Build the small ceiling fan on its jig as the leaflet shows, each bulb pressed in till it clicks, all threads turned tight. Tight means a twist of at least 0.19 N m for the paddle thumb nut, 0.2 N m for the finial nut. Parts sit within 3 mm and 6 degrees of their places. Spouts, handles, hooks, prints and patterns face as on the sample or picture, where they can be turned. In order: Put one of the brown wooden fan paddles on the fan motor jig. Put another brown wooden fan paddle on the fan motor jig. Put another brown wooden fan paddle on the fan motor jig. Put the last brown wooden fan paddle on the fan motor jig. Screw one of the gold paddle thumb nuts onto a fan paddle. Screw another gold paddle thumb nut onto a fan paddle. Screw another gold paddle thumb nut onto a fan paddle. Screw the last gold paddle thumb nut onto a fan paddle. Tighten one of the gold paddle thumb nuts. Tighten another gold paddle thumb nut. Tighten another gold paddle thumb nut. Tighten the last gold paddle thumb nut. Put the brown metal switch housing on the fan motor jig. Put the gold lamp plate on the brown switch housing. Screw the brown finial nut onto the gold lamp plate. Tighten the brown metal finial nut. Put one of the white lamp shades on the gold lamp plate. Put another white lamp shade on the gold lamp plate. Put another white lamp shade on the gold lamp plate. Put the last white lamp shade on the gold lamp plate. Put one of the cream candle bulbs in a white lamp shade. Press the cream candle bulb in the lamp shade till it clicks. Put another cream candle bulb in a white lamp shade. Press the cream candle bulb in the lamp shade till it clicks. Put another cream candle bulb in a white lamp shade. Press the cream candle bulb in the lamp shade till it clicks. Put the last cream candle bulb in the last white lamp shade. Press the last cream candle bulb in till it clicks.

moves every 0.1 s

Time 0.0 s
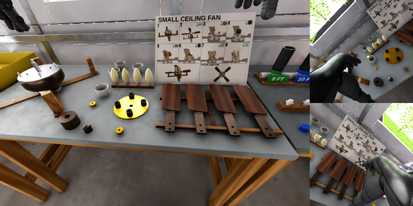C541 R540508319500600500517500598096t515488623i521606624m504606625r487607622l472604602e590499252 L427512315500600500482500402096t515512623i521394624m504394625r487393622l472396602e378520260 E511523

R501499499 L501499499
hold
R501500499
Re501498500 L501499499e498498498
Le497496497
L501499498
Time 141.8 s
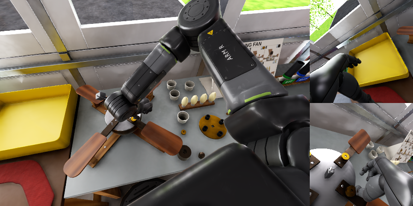C552 R483630333500600500543500590015t512529623i516575626m506543574r490540566l478539559e528538340 L369580289500600500547500412096t515512623i521394624m504394625r487393622l472396602e369541190 E472552

R487499492500493500500t504486502
R485499496500493501500t506486502
R486499503500493501500t509490501
R490499509500494500500t507497500
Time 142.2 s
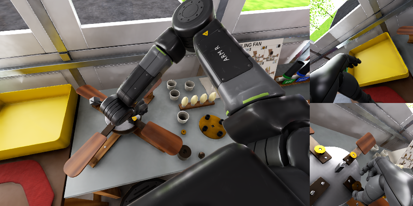C552 R478630332500600500534500594030t516514625i516575626m506543574r490540566l478539559e525538339 L369580289500600500547500412096t515512623i521394624m504394625r487393622l472396602e370541190 E472552

R496499512500494500500t501503500
R501499514500493500500t498506500
R505499513500493500500
R508499512501494500500t497508499
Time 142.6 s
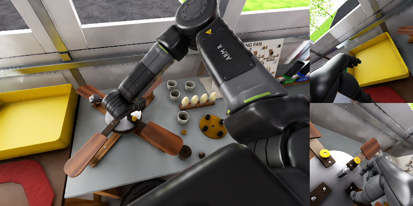C552 R476630336500600500525500597033t519512625i516575626m506543574r490540566l478539559e528537340 L369580290500600500547500412096t515512623i521394624m504394625r487393622l472396602e370541190 E472552

R511500509501494500500t495510499
R513500504500493500500t492511499
R514500497499493500500t489510499
R512500491500493500500t487505499e511504503
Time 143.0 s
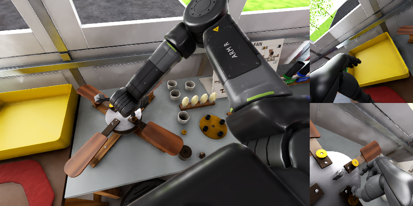C552 R480630338500600500518500598019t518525624i516575626m506543574r490540566l478539559e533535340 L370581289500600500547500412096t515512623i521394624m504394625r487393622l472396602e370541190 E472552

R506500486500493500500t490499499e507509503
R501500485500493500500t497496500e503511502
R496500486500493500500t502494501e499508501
R493499488500493500500t504494501
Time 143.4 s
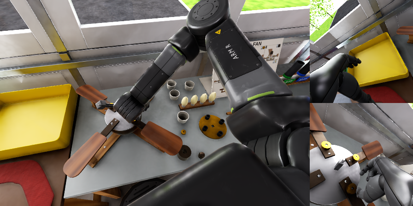C552 R480630334500600500508500600020t509525623i516575626m506543574r490540566l478539559e534538341 L369580289500600500547500412096t515512623i521394624m504394625r487393622l472396602e369541190 E472552

R490499492500493500500t506493501
R487499497500493500500t507494501
R487499503500493500500t509497501
R489498508500494501500t508500501
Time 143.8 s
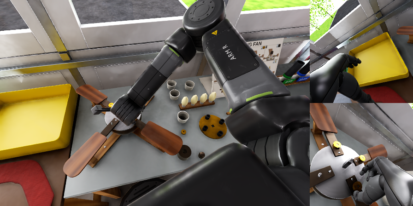C552 R476630332501600500498500600029t513515624i516575626m506543574r490540566l478539559e532538341 L369580289500600500547500412096t515512623i521394624m504394625r487393622l472396602e369541190 E472552

R493498513500494501500t506503500
R498499515500494501500t502504500
R502499515500493500500t500506500
R506499512500493500500t497506500
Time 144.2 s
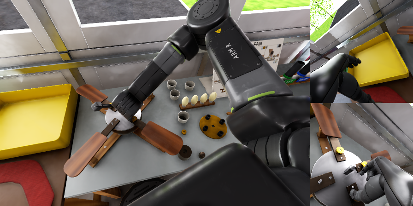C552 R474629337500600500490500599029t522515625i516575626m506543574r490540566l478539559e535537341 L369580289500600500547500412096t515512623i521394624m504394625r487393622l472396602e370541190 E472552

R510500509500493500500t495507499
R515500506500494500500t492505499e520501502
R518500500500493500500t490502499e525507503
R518500492500493500500t492499500e523507503
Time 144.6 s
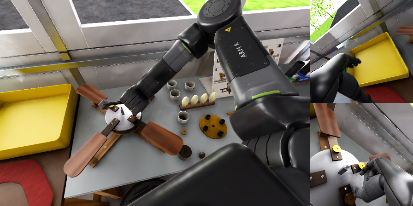C552 R478629339500600500481500598022t516523624i516575626m506543574r490540566l478539559e543538342 L369580289500600500547500412096t515512623i521394624m504394625r487393622l472396602e370541190 E472552

R513499485500493500500t498497500e513507501
R505500480500493500500t501497501e500502500
R497500479500493500500e493503500
R490499479500493500500e484501499
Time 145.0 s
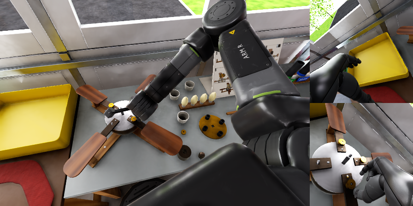C552 R480630333500600500472500596025t514520625i516575626m506543574r490540566l478539559e545539342 L369580289500600500547500412096t515512623i521394624m504394625r487393622l472396602e369541190 E472552

R489500484500495500500
R494499492
hold
R502499500
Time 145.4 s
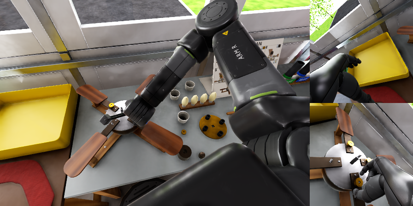C552 R477630329500600500468500595025t515519625i516575626m506543574r490540566l478539559e541540342 L369580289500600500547500412096t515512623i521394624m504394625r487393622l472396602e370541190 E472552

hold
R502498499t500499500
R509490499500502500500
R517481499500506500500
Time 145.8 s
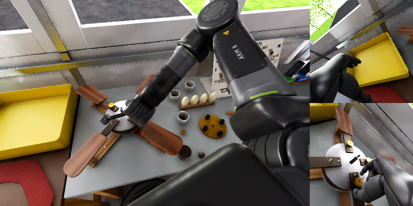C552 R478629328500600500468500595025t515519625i516575626m506543574r490540566l478539559e542539342 L369580289500600500547500412096t515512623i521394624m504394625r487393622l472396602e370541190 E472552

R526481499500517500500
R532488498500527500500
R534494498500535500500
R534495498500538500500
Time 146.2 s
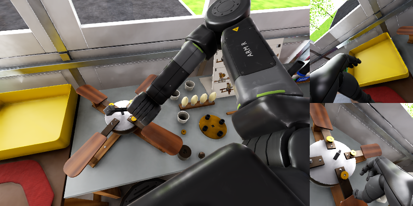C552 R489623328500600500499500600025t515519625i516575626m506543574r490540566l478539559e546538342 L369580289500600500547500412096t515512623i521394624m504394625r487393622l472396602e369541190 E472552

R535496498500540500500
R535496498500540500500
R535497498500540499500e508507501
R536498498500540499500e511507500
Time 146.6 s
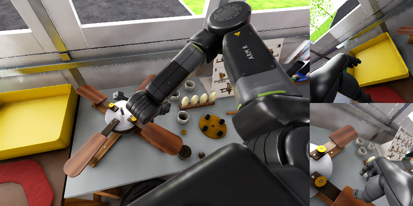C552 R502622327499600500551500586025t515519625i516575626m506543574r490540566l478539559e549541343 L369580289500600500547500412096t515512623i521394624m504394625r487393622l472396602e369541190 E472552

R535498498500539500500e514500499
R535499499500540500500e516494498
R535499499500540500500e521496497
R535501498500540500500e529502497
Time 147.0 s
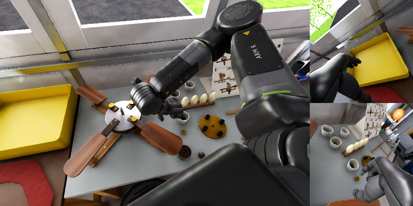C552 R515621327500600501588500548025t515519625i516575626m506543574r490540566l478539559e556541342 L369580289500600500547500412096t515512623i521394624m504394625r487393622l472396602e369541190 E472552

R535504498499539500500
R534507498499539500500
R532512498500538500500
R530515498500536500500
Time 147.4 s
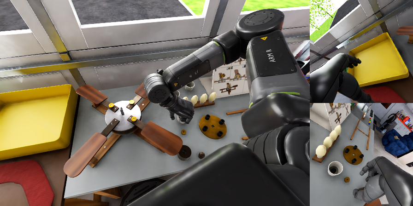C552 R528624326499600500600501496025t515519625i516575626m506543574r490540566l478539559e569545340 L369580289500600500547500412096t515512623i521394624m504394625r487393622l472396602e369541190 E472552

R526525499500528500500
R521535499500518500500
R513542499500509500500
R506543500
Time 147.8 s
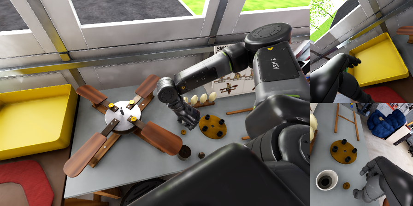C552 R536637325500600500595500468025t515519625i516575626m506543574r490540566l478539559e577552338 L369580289500600500547500412096t515512623i521394624m504394625r487393622l472396602e369541190 E472552

R501536500
R500528500
R500515500
hold
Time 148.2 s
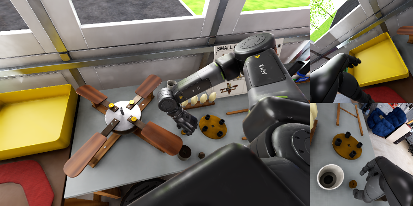C552 R537649325500600500594500467025t515519625i516575626m506543574r490540566l478539559e574558338 L369580289500600500547500412096t515512623i521394624m504394625r487393622l472396602e369541190 E472552

R501499500500500500500
hold
hold
R500507500
R501514500500501500500
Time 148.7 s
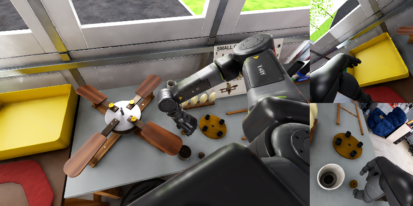C552 R536650325500600500594500467025t515519625i516575626m506543574r490540566l478539559e573558338 L369580289500600500547500412096t515512623i521394624m504394625r487393622l472396602e369541190 E472552

R501518499
R501516499
R500513499
R501509500
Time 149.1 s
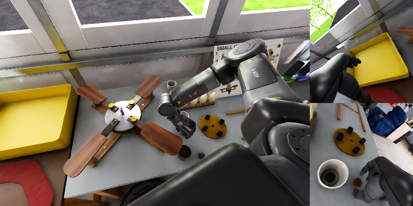C552 R537657325500600500594500466025t515519625i516575626m506543574r490540566l478539559e571562339 L369580289500600500547500412096t515512623i521394624m504394625r487393622l472396602e369541190 E472552

R501505500
hold
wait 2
Rt500507500i499493500
Rt501513500i500488500
